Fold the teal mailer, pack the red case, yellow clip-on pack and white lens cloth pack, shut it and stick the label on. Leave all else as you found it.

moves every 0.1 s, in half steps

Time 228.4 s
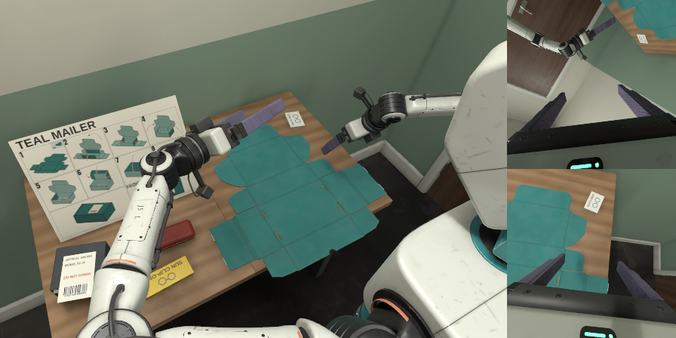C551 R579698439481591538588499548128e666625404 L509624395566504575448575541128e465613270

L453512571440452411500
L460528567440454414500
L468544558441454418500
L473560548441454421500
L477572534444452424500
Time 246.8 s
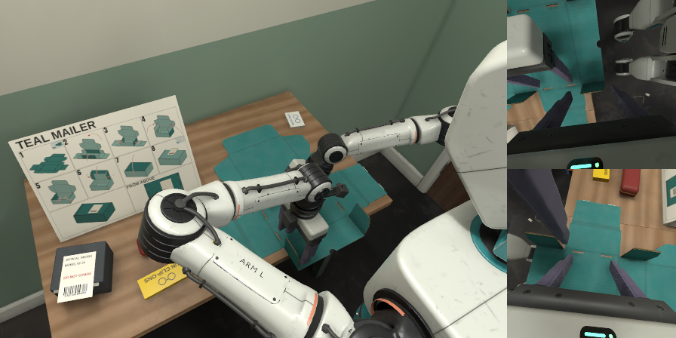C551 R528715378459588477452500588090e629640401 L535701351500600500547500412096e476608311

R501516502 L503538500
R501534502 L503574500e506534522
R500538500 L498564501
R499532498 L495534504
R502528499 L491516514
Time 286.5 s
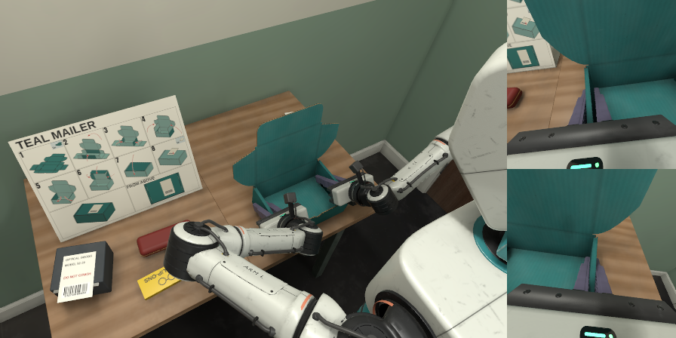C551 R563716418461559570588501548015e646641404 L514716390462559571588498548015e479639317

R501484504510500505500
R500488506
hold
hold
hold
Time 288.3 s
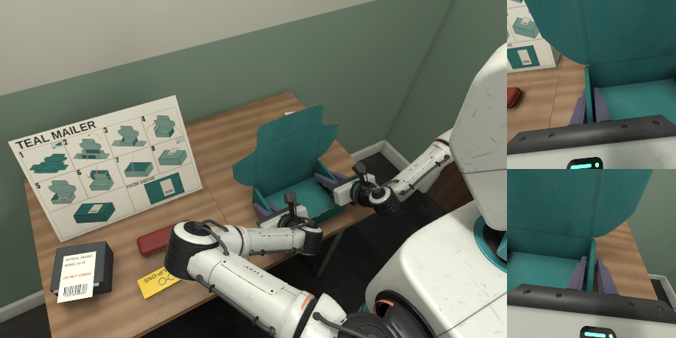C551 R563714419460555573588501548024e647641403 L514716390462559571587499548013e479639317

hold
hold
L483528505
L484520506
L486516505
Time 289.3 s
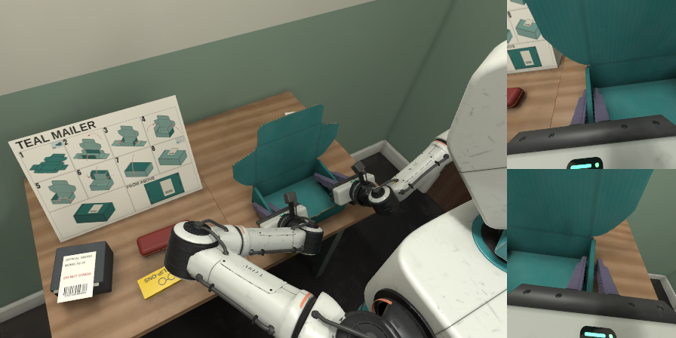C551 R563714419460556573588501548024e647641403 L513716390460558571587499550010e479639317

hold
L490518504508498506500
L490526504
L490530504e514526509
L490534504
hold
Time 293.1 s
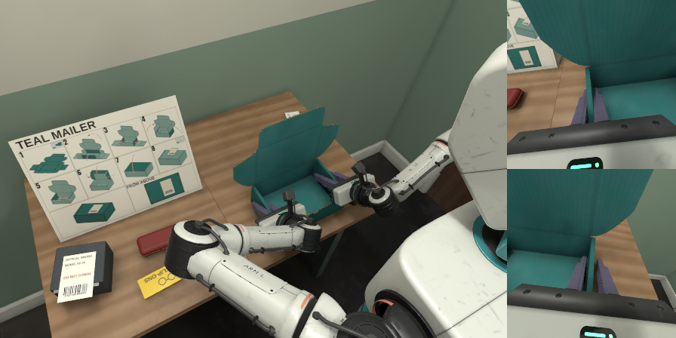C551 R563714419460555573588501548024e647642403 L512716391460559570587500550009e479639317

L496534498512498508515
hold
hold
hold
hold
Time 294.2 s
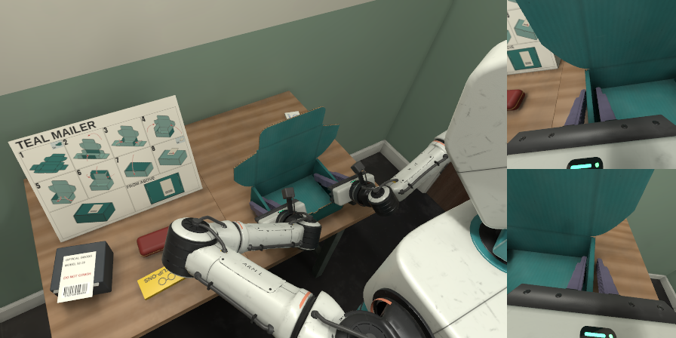C551 R563714419460556573588501548024e647642403 L512715391461560569587499549024e479637317

L498494501
hold
hold
L500500500500500500500
R497500503
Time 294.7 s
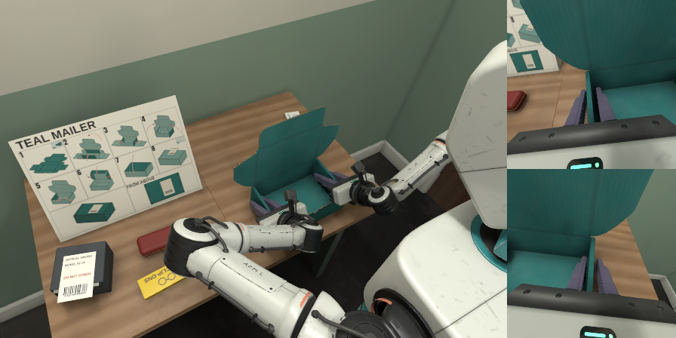C551 R563714419460556573588501548024e647641403 L512714391459557571587500550024e479638317

R491498511500498497500e491488502
R486498515500496497500
R489500509
hold
hold
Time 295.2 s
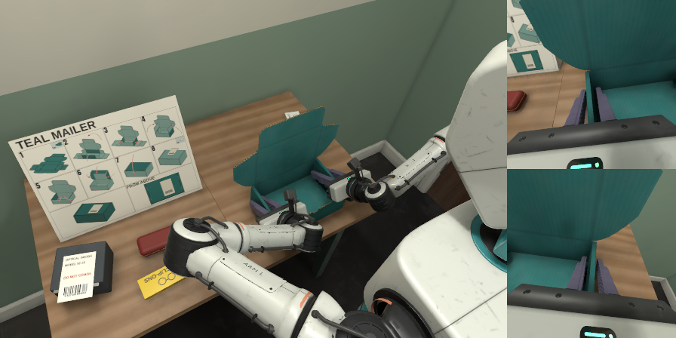C551 R561714421459556572587499549024e646640404 L512714391459557571587500550024e479638317

R500500500500498500476
hold
hold
hold
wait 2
R500506500
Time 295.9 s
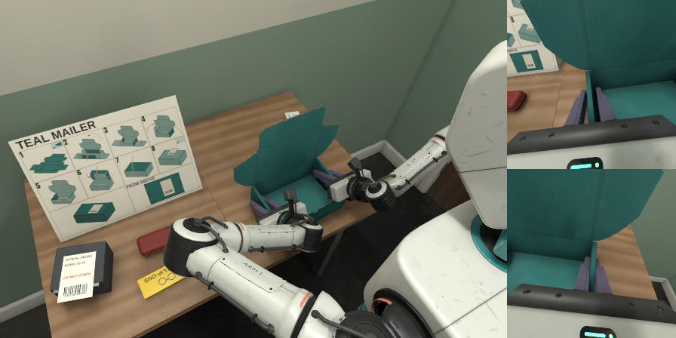C551 R561714421459556572586500550009e646639404 L512714391459557571587500550024e479638317

R500518500501500502500
R500530500504500502500
R500542500
R501552501
R503550500
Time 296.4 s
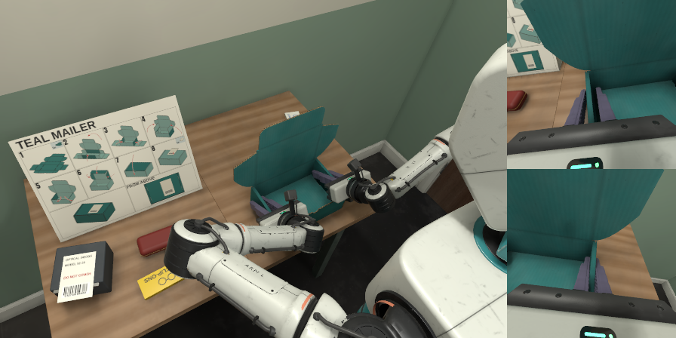C551 R560714421458555572586500551009e646641403 L512713391459557571587500550024e479638317

R504548502500502500515
hold
hold
hold
R502532506
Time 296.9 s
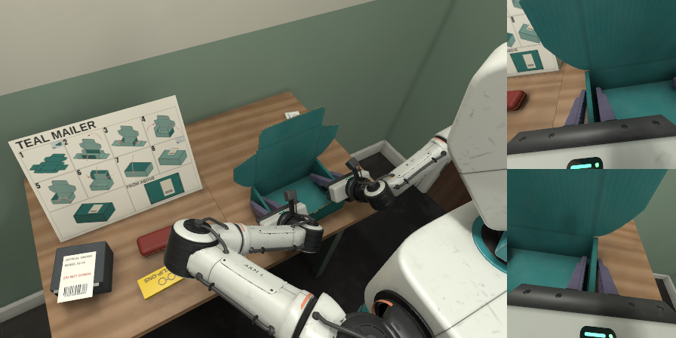C551 R560717420459560569586500551024e647640404 L512714391459557571587500550024e479638317

hold
R502520509e486524493
R504496507511502504500e493506498
R504478505510502502500e498494501
R503476503
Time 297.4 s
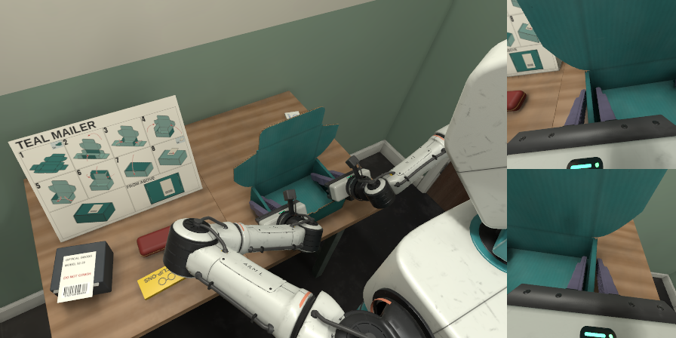C551 R561716421460561568586500551024e647638404 L512714391459558571587500550024e479638317

R500488500
hold
R498500501
hold
hold
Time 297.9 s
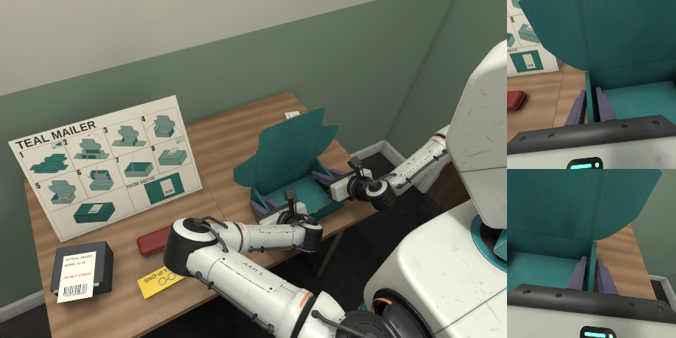C551 R561713421459557571586499550024e647639404 L512714391459557571587500550024e479638317

R502498499
R503498497
R502498499
hold
hold
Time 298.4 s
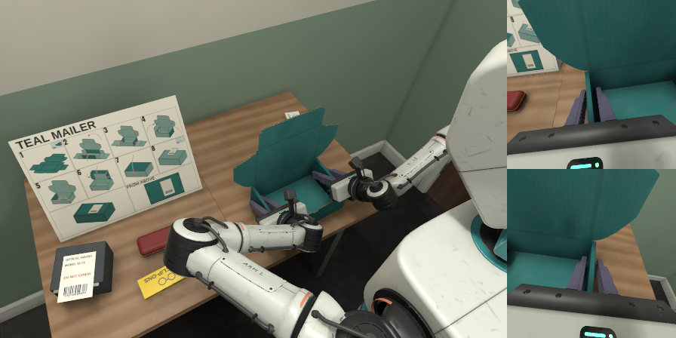C551 R561713420459557571587499550024e647639404 L512714391459557571587500550024e479638317

R505472490485500492500 L502474493486498493500
R510442478471500483500 L505444482474496486500
R514428474467500481500e519416507 L510430475469498482500e480420480
R521432479466502482540e510454502 L512432474469502482540e483420478
R544444499470508487540 L499446474471512488540
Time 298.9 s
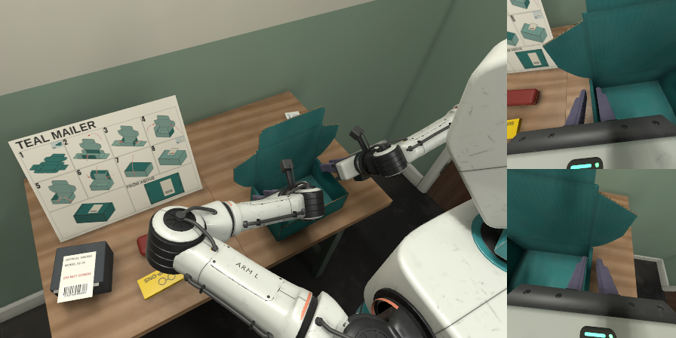C551 R566697416470579554587499549025e652625405 L514698386468578555587501549024e475622313

R574458520474516488540e559434491 L483466472473522494540
R590466535478524490536e566436487 L473478473480528499540
R596472543481526493500e575472482 L466488474486532502540
R600478547482526492500e578484479 L465494475486532505530
R595480544483526493500e561486478 L465494475486532505500
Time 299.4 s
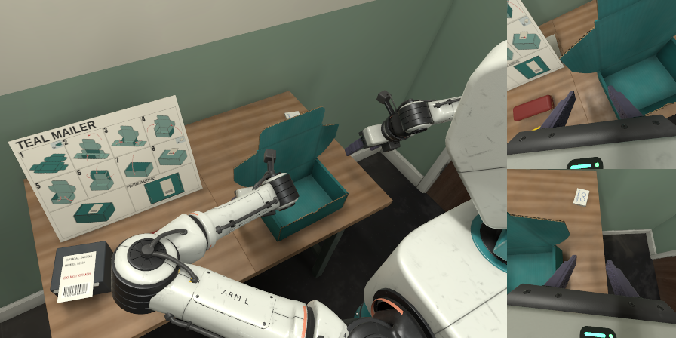C551 R591689427487590542596500528072e672614401 L506694378482586547597508522081e468614296

R555488526490516495500e532494488 L462494475486534505500
R518496508497506497500 L459496475486534505500
L459496478486532505500
L457496479486534505500
L457496482486534505500
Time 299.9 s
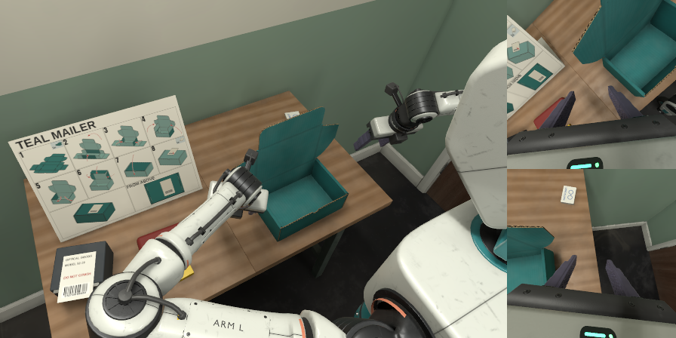C551 R596688429491591540597500523072e676613400 L494692372493592539598512488081e466613281

L456496483487534506500
L454498484487534506500
L453500486486532505500
L451500487484532506500
L450500488486534505500
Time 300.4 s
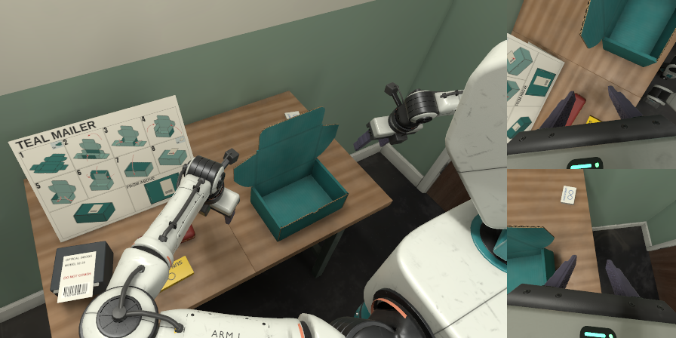C551 R596688429491591540597500523072e676613400 L483692368499596529590513459081e465613277

L448500490486534505500e501494507
L447502491487534506500e502494514
L447502494487534506500e503494521
L445502492486534505500
L445500492486534505500
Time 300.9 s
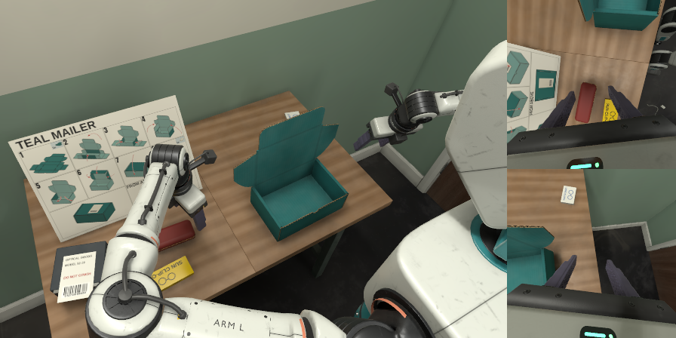C551 R596688429491591540597500523072e676613400 L466692365503599514569508428081e466612281

L445502492487532506500
L444506494487532506500
L442516492487532506500
L441542493488526505500
L445564495493518504500
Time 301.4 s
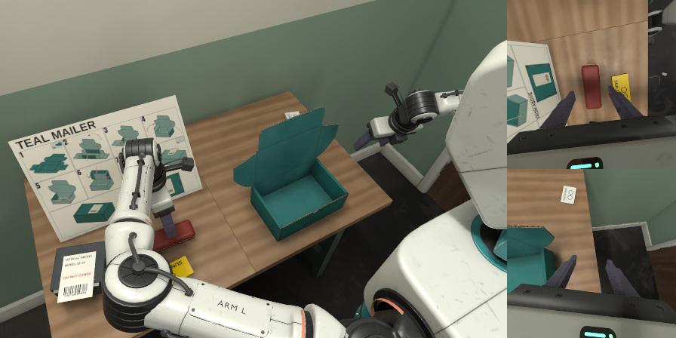C551 R596688429491591540597500523072e676613400 L450699363502600501546500411081e467615290

L466546498497510503500
hold
hold
L500500500
hold
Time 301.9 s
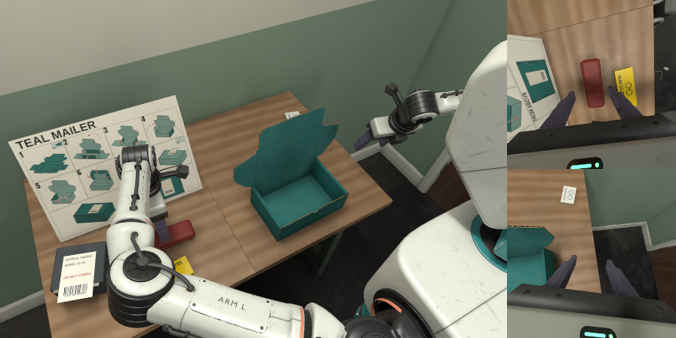C551 R596688429491591540597500523072e676613400 L448703363501600500543500410081e467618293

hold
L503498500
L504498499
hold
hold
hold
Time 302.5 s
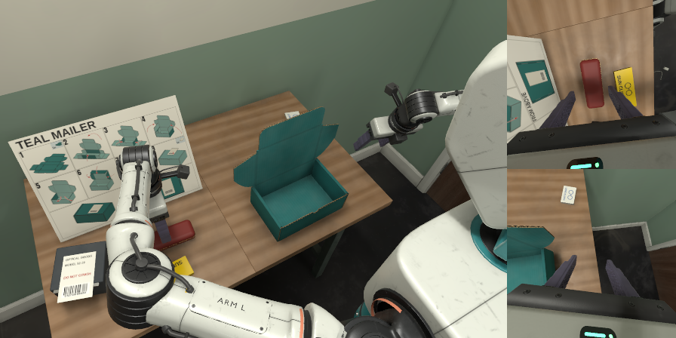C551 R596688429491591540597500523072e676613400 L448702363500600500543500410081e467617292

L509530498e501500504
L514560495e500516506
L510572496e501524510
L504568499e502526511
L500546500
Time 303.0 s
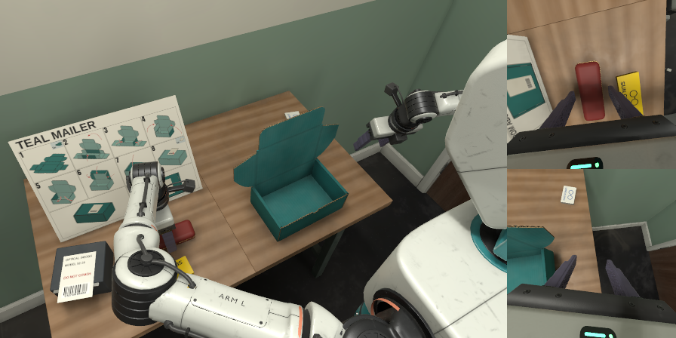C551 R596688429491591540597500523072e676613400 L450717362501600500543500410081e467622294

L500522500
hold
hold
hold
L500500500500500500468
hold
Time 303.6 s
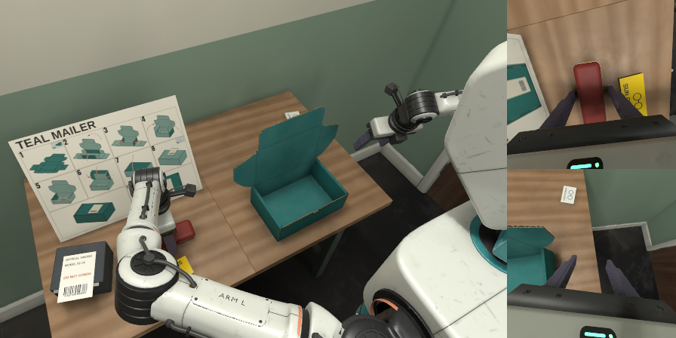C551 R596688429491591540597500523072e676614400 L450720362501600500543500410081e467623295

hold
hold
hold
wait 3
L499454498
L500408500
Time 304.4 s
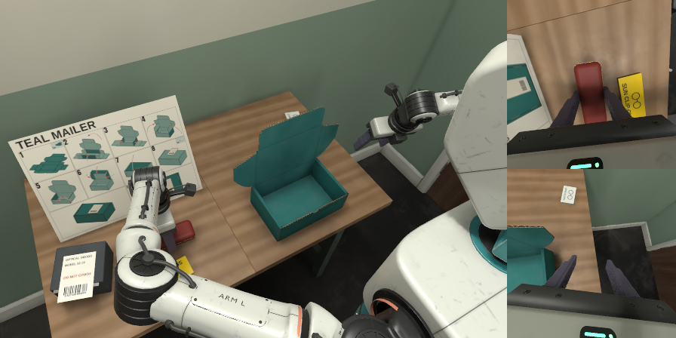C551 R596688429491591540597500523072e676614400 L450716362500600500543500410057e467622294

L503390500
L510400499e501456486
L541426501
L575452500498498501500
L595476499
